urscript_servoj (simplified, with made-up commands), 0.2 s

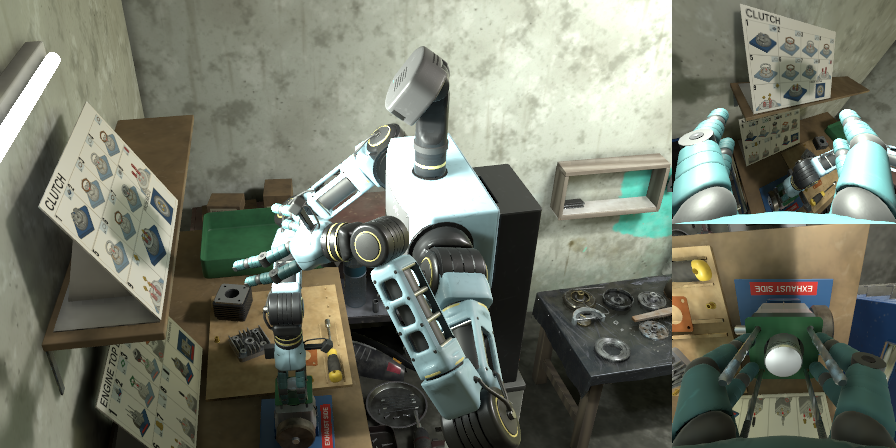R joints 53 8 -85 92 53 -90 -2, 355 53 151, 0 0 -100, 10 100 0, 58, tips 19 -37 131, 19 37 131, -19 37 131, -19 -37 131. L joints 11 70 41 143 -80 68 -58, 385 204 640, 74 -59 -32, -54 -81 23, 112, tips 19 66 131, 19 -66 131, -19 -66 131, -19 66 131. Torso joints 865. Base. Camera 399 1167 1305, -11 -83 -55, -99 16 -3
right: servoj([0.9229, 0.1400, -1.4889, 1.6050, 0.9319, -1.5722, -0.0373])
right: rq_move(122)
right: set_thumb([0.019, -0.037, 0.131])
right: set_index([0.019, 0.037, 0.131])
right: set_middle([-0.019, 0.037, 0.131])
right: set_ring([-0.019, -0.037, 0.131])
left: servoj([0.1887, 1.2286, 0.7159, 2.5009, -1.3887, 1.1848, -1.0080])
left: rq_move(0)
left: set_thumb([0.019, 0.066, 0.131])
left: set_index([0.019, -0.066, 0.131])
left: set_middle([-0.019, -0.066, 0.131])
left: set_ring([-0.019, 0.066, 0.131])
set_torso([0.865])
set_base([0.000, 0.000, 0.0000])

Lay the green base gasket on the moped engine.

right: servoj([0.9171, 0.1399, -1.4945, 1.5968, 0.9242, -1.5596, -0.0403])
right: rq_move(156)
right: set_thumb([0.019, -0.025, 0.129])
right: set_index([0.019, 0.018, 0.128])
right: set_middle([-0.019, 0.018, 0.128])
right: set_ring([-0.019, -0.019, 0.128])
